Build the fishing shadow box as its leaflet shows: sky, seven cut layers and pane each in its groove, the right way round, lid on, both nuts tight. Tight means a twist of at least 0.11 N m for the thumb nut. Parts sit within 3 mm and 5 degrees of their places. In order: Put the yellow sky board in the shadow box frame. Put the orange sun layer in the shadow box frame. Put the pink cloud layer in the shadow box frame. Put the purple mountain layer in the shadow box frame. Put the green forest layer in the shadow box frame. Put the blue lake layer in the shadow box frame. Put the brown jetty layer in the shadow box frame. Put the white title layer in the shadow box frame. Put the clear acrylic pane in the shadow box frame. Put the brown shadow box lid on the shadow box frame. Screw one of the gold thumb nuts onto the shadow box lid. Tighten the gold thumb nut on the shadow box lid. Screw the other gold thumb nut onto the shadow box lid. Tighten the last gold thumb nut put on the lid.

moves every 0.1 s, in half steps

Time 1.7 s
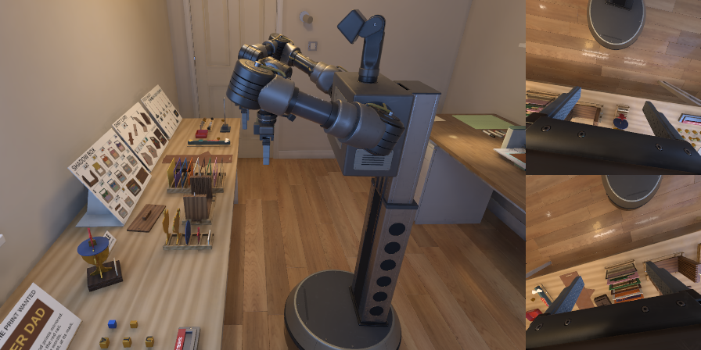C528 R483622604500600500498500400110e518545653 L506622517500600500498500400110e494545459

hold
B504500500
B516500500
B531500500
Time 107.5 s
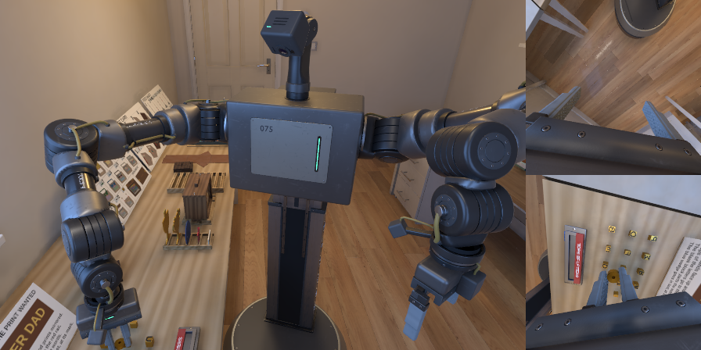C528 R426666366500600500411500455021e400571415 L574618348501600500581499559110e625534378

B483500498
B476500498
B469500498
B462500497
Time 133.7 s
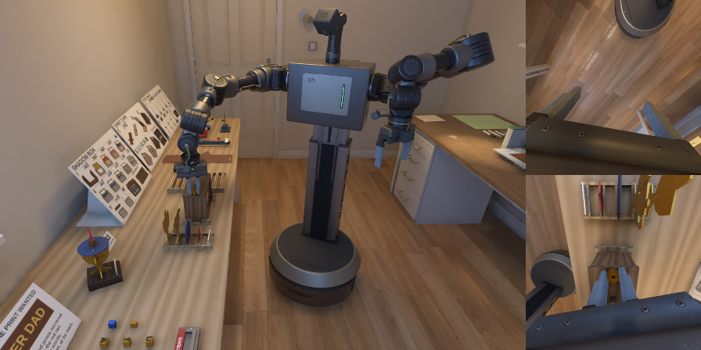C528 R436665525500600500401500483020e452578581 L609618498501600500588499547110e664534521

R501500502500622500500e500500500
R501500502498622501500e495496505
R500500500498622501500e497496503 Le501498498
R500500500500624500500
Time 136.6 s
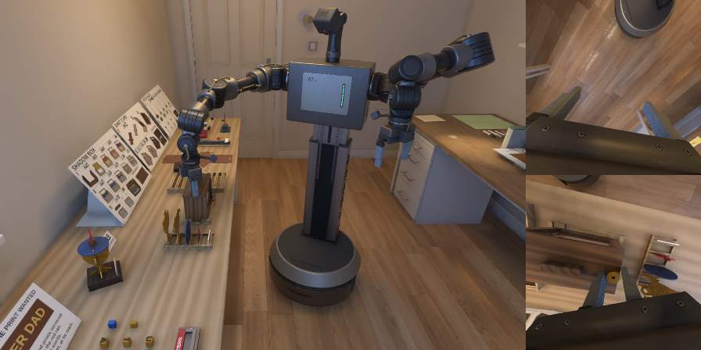C528 R436666525500600500550500414028e452581581 L609618498501600500588499547110e664534521

R498498501500390500500
R500496500500380500500
R500498500500376500500
R500500500500378500500
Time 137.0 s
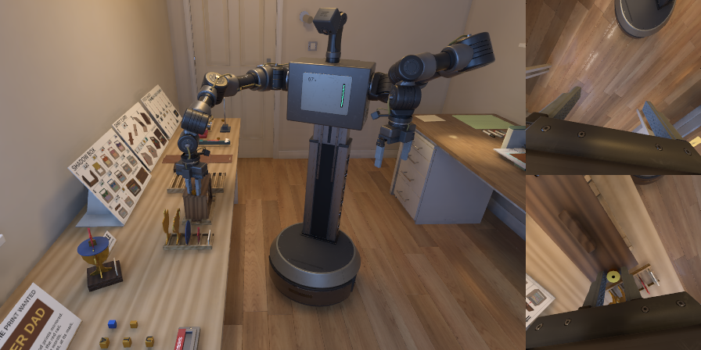C528 R436666525500600500597500478028e452576581 L609618498501600500588499547110e664534521

R500500500500378500500
R500498500500376500500e500488500
R500498500500376500500
R500500500500378500500e500504500
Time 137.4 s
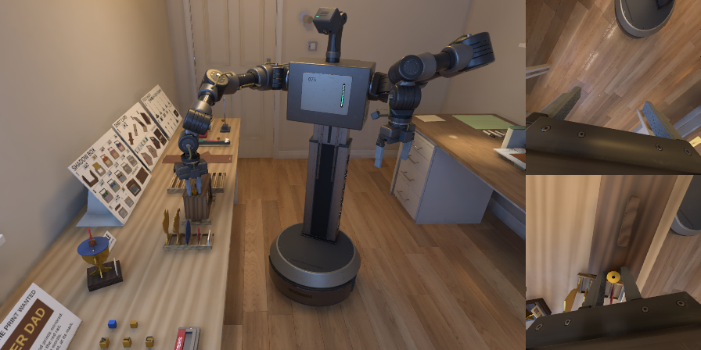C528 R436666525500600500582500557028e453574581 L609618498501600500588499547110e664534521

R500500500500378500500
R500502500500376500500e498504501
R500498500500376500500
R501500502500378500500e496502501
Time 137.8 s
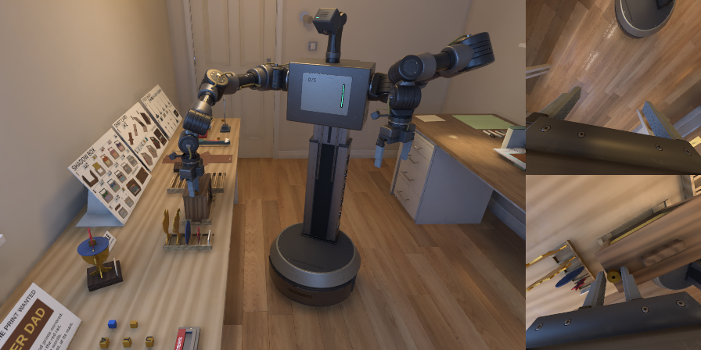C528 R436666525500600500512500599028e453574581 L609617498501600500588499547110e664534521

R500498500500378500500e496502499
R498500501500378500500e498506501
R500500500500378500500
R500500500500378500500e500500500
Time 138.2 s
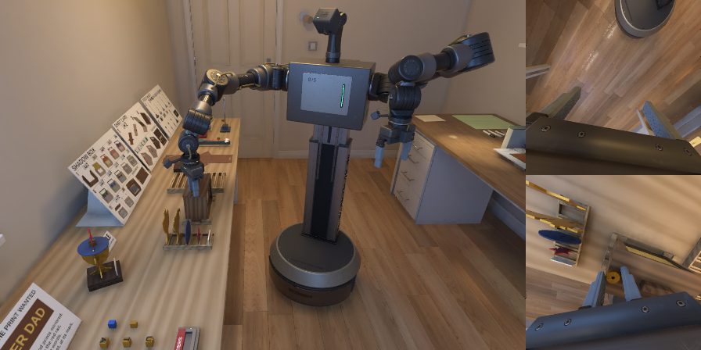C528 R436666525500600500435500576028e453574581 L609618498501600500588499547110e664534521

R502498499500378500500e502502499
R501500502500376500500e496504501
R500500500500378500500e500502500
R498500501500376500500e498498501
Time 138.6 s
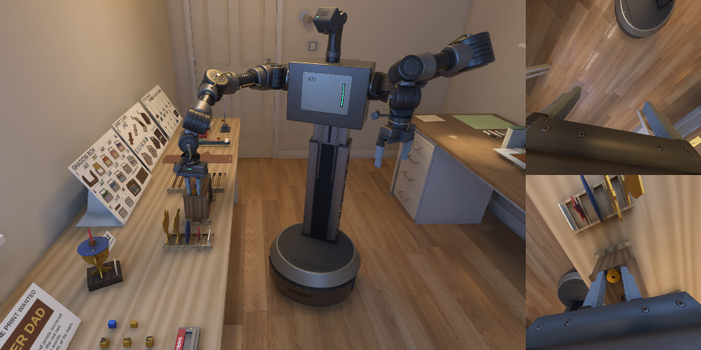C528 R436666525500600500400500503028e452574581 L609618498501600500588499547110e664533521

R500502500500378500500e500500500
R500498500500378500500e496498501
R502500499500378500500e500500500
R500500500500378500500
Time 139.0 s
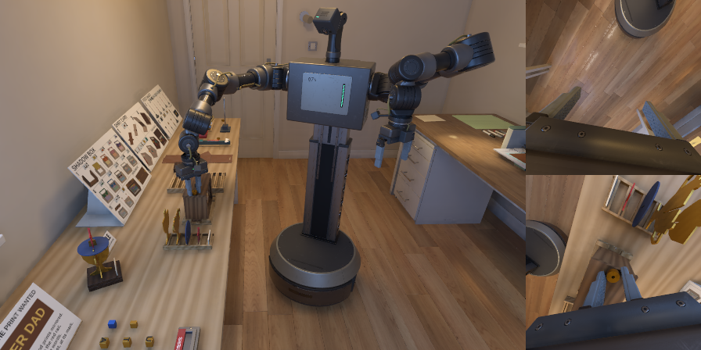C528 R436666525500600500431500428028e452574581 L609618498501600500588499547110e664534521

R500500500500402500500
R498498501500446500500
hold
hold
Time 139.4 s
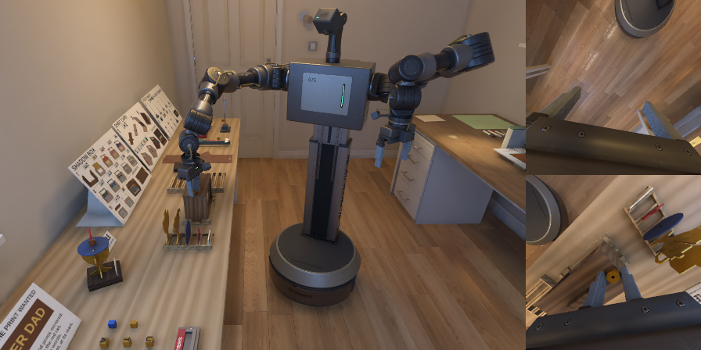C528 R436666525500600500460500408028e453572581 L609618498501600500588499547110e664534521

hold
R500500500500508500488
R501500502500520500500
R501500502500554500500
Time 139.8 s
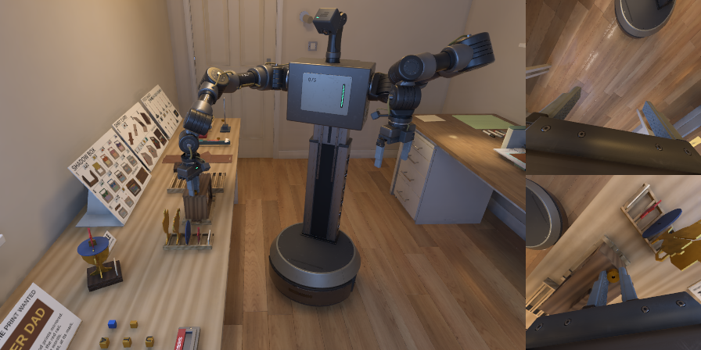C528 R436666525500600500451500413020e453572581 L609618498501600500588499547110e664534521

R500500500500588500500
R500500500500608500500
R500498500500612500494
R500498500500614500500
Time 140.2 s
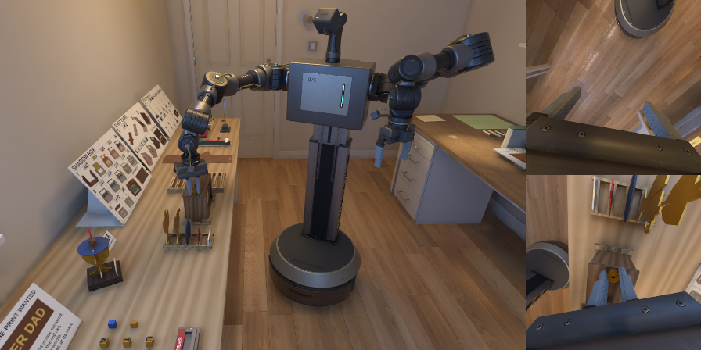C528 R436666525500600500406500466020e452576581 L609618498501600500588499547110e664534521

R500498500500612500500
R500498500500612500500
R500498500500614500500e501504498
R502498499500614500500
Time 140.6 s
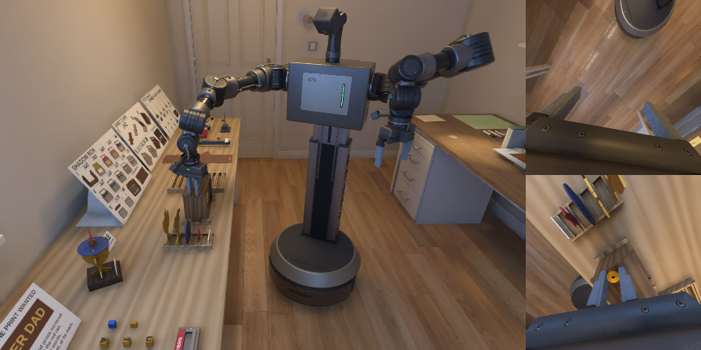C528 R436666525500600500409500541020e452579581 L609617498501600500588499547110e664534521

R500498500500612500500e500494500
R500498500500612500500
R500498500500612500500e498494501
R500498500500614500500
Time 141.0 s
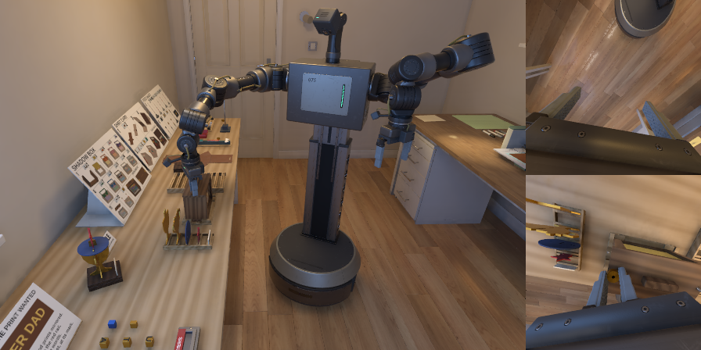C528 R436666525500600500463500593020e452579581 L609618498501600500588499547110e664534521

R500498500501612502500e499496498
R500498500501614502500e499496498
R500498500501614502500e499494498
R500498500500614500500e499498498
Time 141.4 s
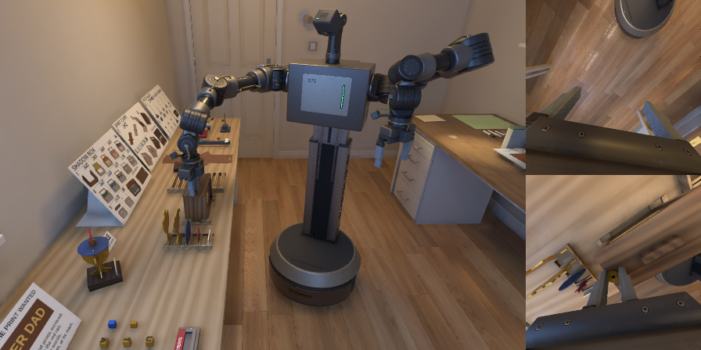C528 R436666525500600500539500592020e452578581 L609618498501600500588499547110e664534521

R500498500500610500500
R500496500500612500500e499498498
R500496500500606500500
R500496500500570500500
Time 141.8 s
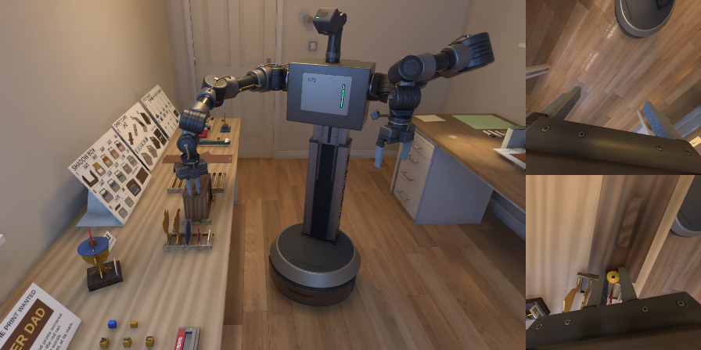C528 R436666525500600500590500544020e452579581 L609618498501600500588499547110e664534521

hold
hold
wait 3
R502494501
hold
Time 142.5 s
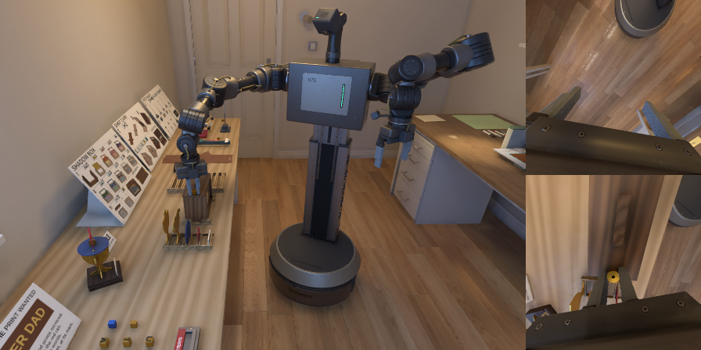C528 R436666525500600500592500538020e452580581 L609618498501600500588499547110e664534521

hold
hold
R502494501500542500500e498488501
R502494501500584500500e499488502
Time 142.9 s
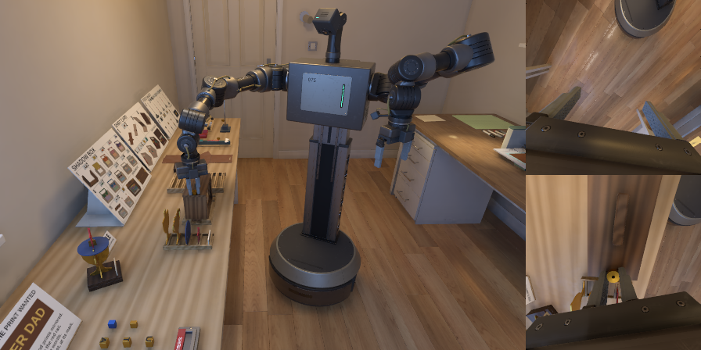C528 R436665525500600500595500531020e452579581 L609618498501600500588499547110e664534521

R501494502500606500500e496490501
R500496500500608500500
R500496500500610500500e499498498
R502496499500612500500
